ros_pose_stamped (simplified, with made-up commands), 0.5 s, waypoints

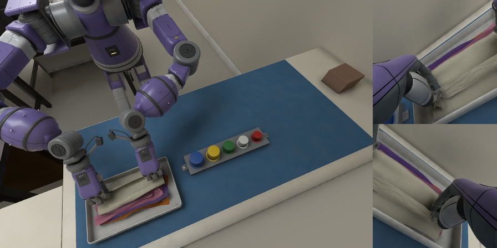R 621 -168 36, 0 -1 -100, 100 1 0, 0, tips 16 50 121, 21 62 125, 5 63 123, -13 59 121. L 623 9 44, 1 0 -100, -100 -1 -1, 0, tips 18 -44 123, 21 -58 124, 5 -49 125, -13 -50 122. Base. Camera 869 113 674, -53 12 -84, 35 93 -9
right_pose: {position: {x: 0.6211, y: -0.1682, z: 0.0363}, orientation: {x: 0.704, y: 0.710, z: -0.003, w: 0.005}}
right_gripper: {position: 0.0000}
right_thumb: {thumb_x: 0.0159, thumb_y: 0.0500, thumb_z: 0.1207}
right_index: {index_x: 0.0208, index_y: 0.0624, index_z: 0.1255}
right_middle: {middle_x: 0.0045, middle_y: 0.0627, middle_z: 0.1233}
right_ring: {ring_x: -0.0129, ring_y: 0.0592, ring_z: 0.1212}
left_pose: {position: {x: 0.6225, y: 0.0092, z: 0.0437}, orientation: {x: -0.711, y: 0.703, z: -0.003, w: 0.005}}
left_gripper: {position: 0.0000}
left_thumb: {thumb_x: 0.0181, thumb_y: -0.0438, thumb_z: 0.1226}
left_index: {index_x: 0.0210, index_y: -0.0581, index_z: 0.1242}
left_middle: {middle_x: 0.0046, middle_y: -0.0488, middle_z: 0.1251}
left_ring: {ring_x: -0.0129, ring_y: -0.0500, ring_z: 0.1219}
base: {forward: 0.0000, left: 0.0000, turn_left: 0.000}

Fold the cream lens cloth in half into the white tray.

right_pose: {position: {x: 0.6255, y: -0.1677, z: 0.0383}, orientation: {x: 0.704, y: 0.710, z: -0.002, w: 0.006}}
right_gripper: {position: 0.0312}
right_thumb: {thumb_x: 0.0151, thumb_y: 0.0233, thumb_z: 0.1240}
right_index: {index_x: 0.0211, index_y: 0.0692, index_z: 0.1254}
right_middle: {middle_x: 0.0035, middle_y: 0.0687, middle_z: 0.1253}
right_ring: {ring_x: -0.0129, ring_y: 0.0695, ring_z: 0.1214}
left_pose: {position: {x: 0.6270, y: 0.0097, z: 0.0457}, orientation: {x: -0.711, y: 0.703, z: -0.004, w: 0.006}}
left_gripper: {position: 0.0315}
left_thumb: {thumb_x: 0.0151, thumb_y: -0.0230, thumb_z: 0.1241}
left_index: {index_x: 0.0210, index_y: -0.0699, index_z: 0.1249}
left_middle: {middle_x: 0.0038, middle_y: -0.0701, middle_z: 0.1246}
left_ring: {ring_x: -0.0129, ring_y: -0.0693, ring_z: 0.1219}
base: {forward: 0.0003, left: -0.0003, turn_left: 0.000}
